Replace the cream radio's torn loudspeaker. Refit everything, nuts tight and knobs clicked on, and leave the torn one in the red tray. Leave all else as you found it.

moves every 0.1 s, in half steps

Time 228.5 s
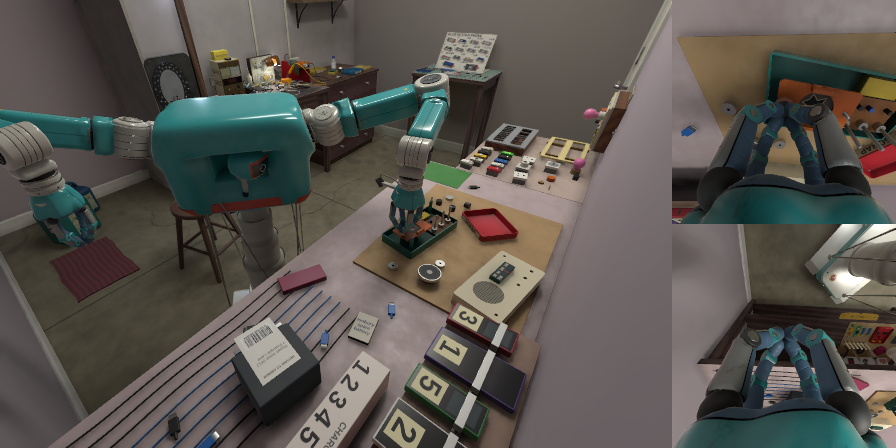C538 R357607377500600500599500516005t500491624i509500624m500509623r491500623e294555413 L541632416500600500500500600005t500510623i509500623m500491624r491500623e565565483

L501512502498568501500
L501522502500516500500
L499520503502454499500
L499520503503404501500
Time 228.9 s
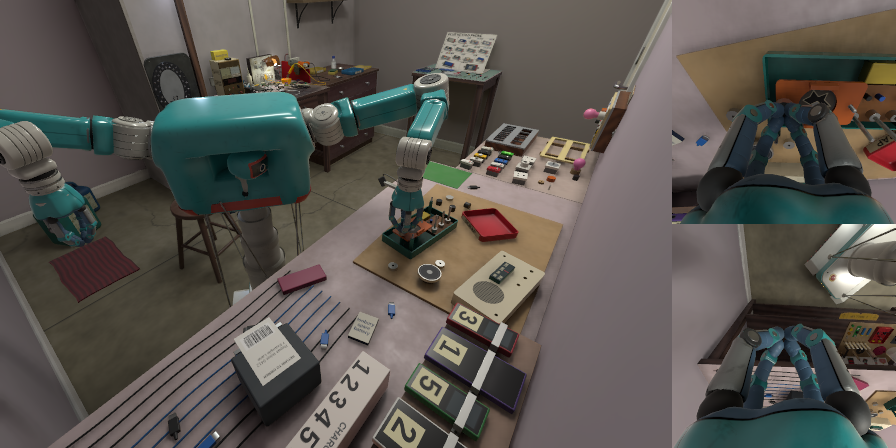C538 R356607378500600500599500516005t500491624i509500624m500509623r491500623e294555413 L541633416501600499496501600005t500509623i509500623m500491623r491500623e565565483

L499520503502382504500
L499520503502378504500i501500500
L499520503502376504500
L499520503504376503500m500499500
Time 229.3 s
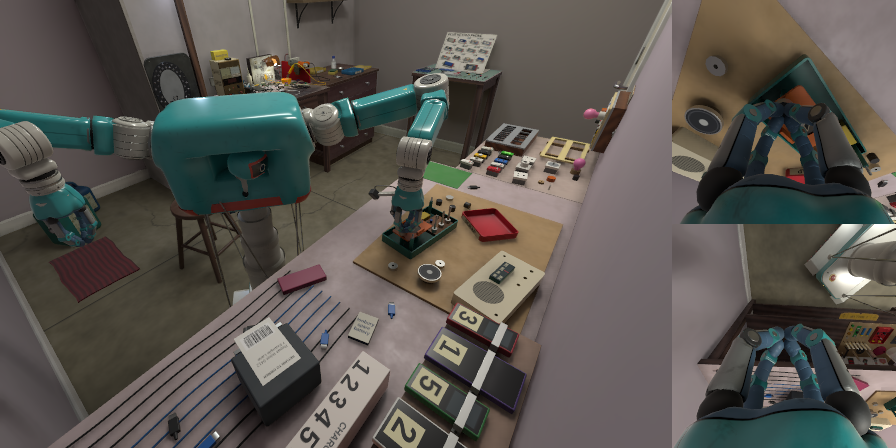C538 R356607378500600500599500516005t500491624i509500624m500509623r491500623e294555413 L541633416500600499420501560005t500509623i509500623m500491623r491500623e565565483

L498520501504376503500
L498520501501376502500
L498520501501376502500e500500496
L500518500502376504500t500500501i500500501e500500496
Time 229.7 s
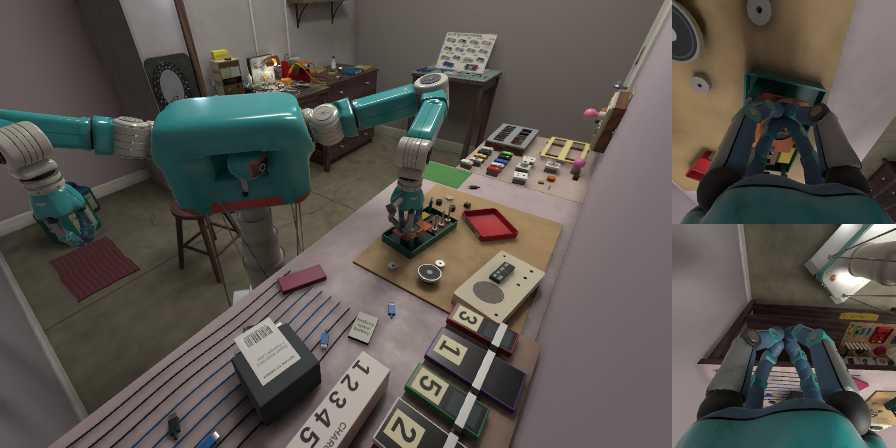C538 R356607378500600500599500516005t500491624i509500624m500509623r491500623e294555413 L541633416500600499403500475005t500509623i509500623m500490623r491500623e565565483

L500518500502376504500e500502496
L500518500503376501500m500500501r499500501
L500520500503376501500
L501520502503376501500r499500501
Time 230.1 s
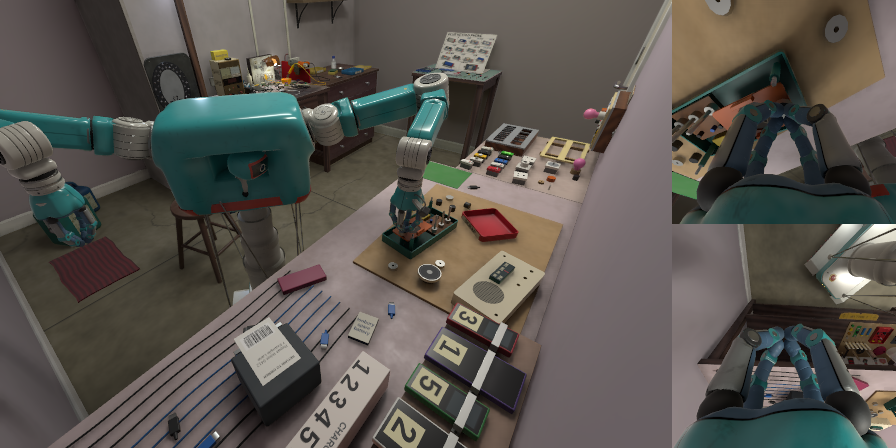C538 R356607378500600500599500516005t500491624i509500624m500509623r491500623e294555413 L541633416500600499460499409005t500509623i509500623m500490623r491500623e565565483

L501520502501376502500
L501520502501376502500
L501520502504376503500
L501520502504376503500
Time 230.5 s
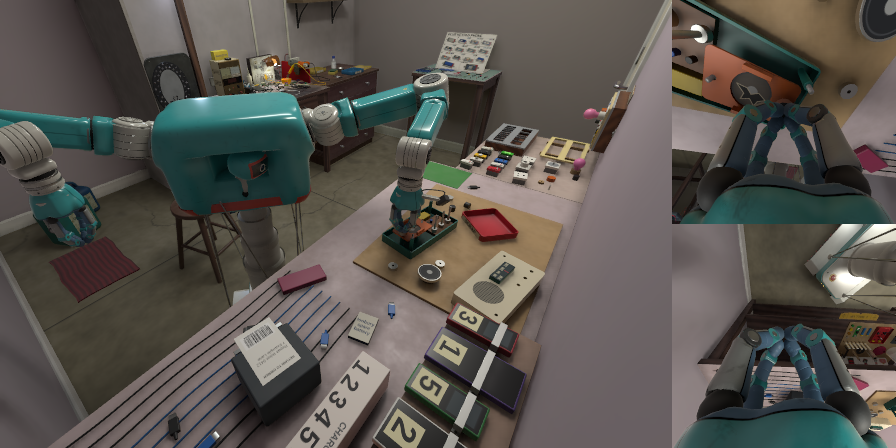C538 R356607378500600500599500516005t500491624i509500624m500509623r491500623e294555413 L541632416500600499546499411004t500509623i509500623m500490623r491500623e565565483

L501520502504376503500t500501501r498500501
L501520502502376504500
L501520502504376503500
L501520502504376503500e500498496
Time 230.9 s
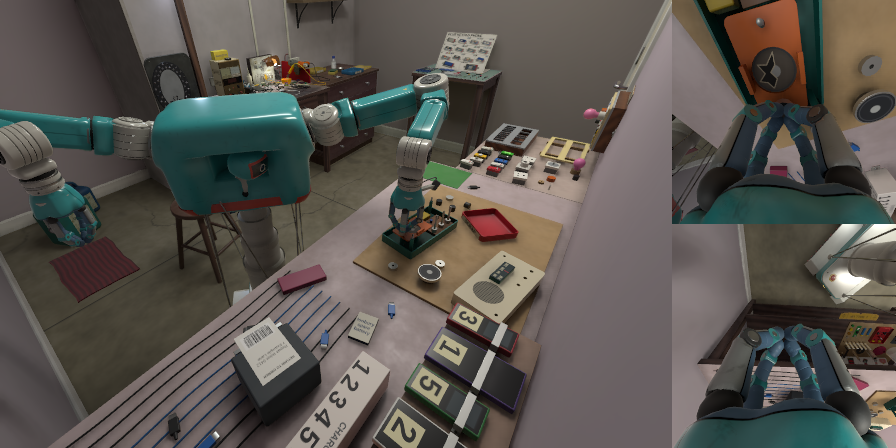C538 R356607378500600500599500516005t500491624i509500624m500509623r491500623e294555413 L541632416500600499595500470004t500509623i509500623m500490623r491500623e565565483

L501520502504376503500t500502501i501500501m500501501r499500501
L501520502503376501500
L501520502503376501500
L501520502502384504500
